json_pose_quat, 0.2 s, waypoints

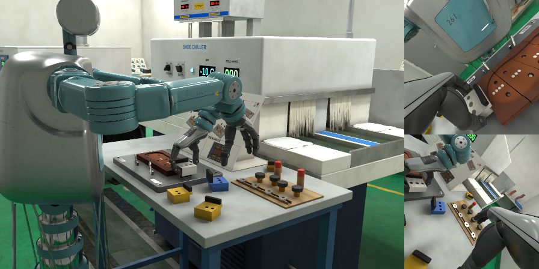R 476 -364 153, 0 0 -100, 82 57 0, 96, tips 15 -21 118, 21 115 119, 4 115 120. L 407 -100 51, 0 1 -100, 97 25 0, 51, tips 15 -12 124, 21 -78 125, 4 -79 125. Base. Camera 66 -1257 442, 32 92 -23, 95 -32 1
{"right": {"position": [0.476, -0.364, 0.153], "rotation": [0.001, -0.466, -0.885, -0.002], "gripper": 0.096, "thumb": [0.015, -0.021, 0.118], "index": [0.021, 0.115, 0.119], "middle": [0.004, 0.115, 0.120]}, "left": {"position": [0.407, -0.100, 0.051], "rotation": [0.002, -0.612, -0.791, -0.003], "gripper": 0.051, "thumb": [0.015, -0.012, 0.124], "index": [0.021, -0.078, 0.125], "middle": [0.004, -0.079, 0.125]}, "base": [0.000, 0.000, 0.000]}

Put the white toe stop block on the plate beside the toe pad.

{"right": {"thumb": [0.016, -0.021, 0.117], "index": [0.021, 0.116, 0.118], "middle": [0.004, 0.115, 0.119]}, "left": {"position": [0.407, -0.100, 0.045], "rotation": [0.002, -0.611, -0.791, -0.004], "gripper": 0.036, "thumb": [0.016, -0.027, 0.122], "index": [0.021, -0.070, 0.124], "middle": [0.004, -0.074, 0.124]}}
